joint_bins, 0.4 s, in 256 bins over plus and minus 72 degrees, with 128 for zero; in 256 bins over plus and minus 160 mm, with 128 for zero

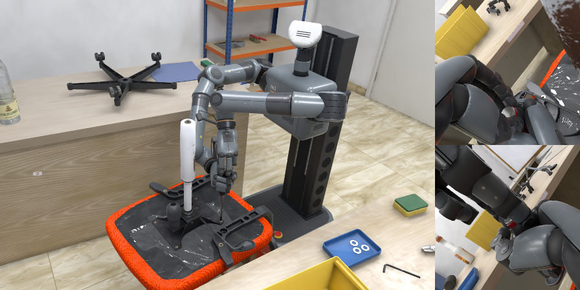R joints 101 18 -118 65 -104 -46 -53, 517 255 825, -52 86 0, 86 52 2, 0, tips 39 65 102, 24 41 71, 6 39 73, -13 36 67. L joints 110 65 -97 96 -98 100 -64, 554 206 864, 0 1 -100, -37 -93 -1, 14, tips 21 -32 123, 25 -63 124, 6 -63 125, -14 -43 57. Torso joints 425. Camera 1093 1024 1584, -45 -71 -54, -86 52 3

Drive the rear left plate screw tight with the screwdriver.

128 126 128 126 128 128 129 0 128 127 128 128 127 126 128 128 125 128 129 125 128 128 128 128 128 128 128 0 128 128 128 128 128 128 128 128 128 128 128 128 128
